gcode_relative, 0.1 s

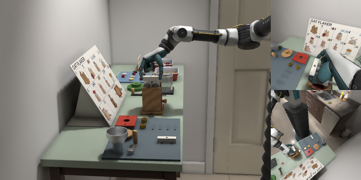R 496 -468 175, 12 47 -88, 97 -25 0, 42, tips 15 7 124, 14 84 125, 6 45 63, -10 43 56, -22 42 51. Base. Camera 728 986 609, -10 -94 -32, -99 12 -4

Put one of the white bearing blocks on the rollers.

G91 G1 X-0.1 Y0.1 Z-7.9 A0.0 B0.0 C0.0 S26.8
